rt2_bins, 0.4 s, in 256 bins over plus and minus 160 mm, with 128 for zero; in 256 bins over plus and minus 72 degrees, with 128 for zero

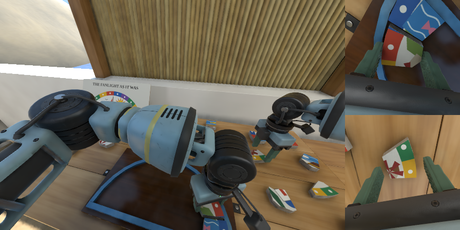R 559 -328 50, 0 0 -100, -100 -8 0, 65. L 369 -86 43, 0 1 -100, -28 96 1, 60. Base. Camera 229 6 426, 83 6 -55, 7 -100 0

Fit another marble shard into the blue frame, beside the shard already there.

0 128 128 128 128 128 128 105 126 126 123 128 128 128 169 128 128 128
